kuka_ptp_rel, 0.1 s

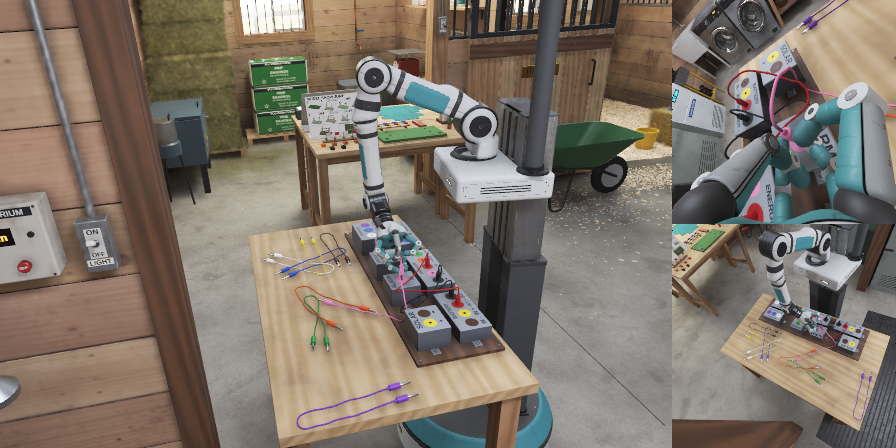R joints 1 57 129 78 57 -9, 322 204 118, -22 82 -53, 17 -50 -85, 29, tips 0 28 100, 26 -8 108, 13 14 148, -13 14 148, -26 -8 108. Torso joints 882. Base. Camera 522 1545 891, 0 -91 -42, -100 3 -5

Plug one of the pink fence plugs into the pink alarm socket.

GRIP(14.0)
SET_middle({middle_x 4.3, middle_y 3.2, middle_z 0.9})
SET_ring({ring_x -4.3, ring_y 3.8, ring_z 0.9})
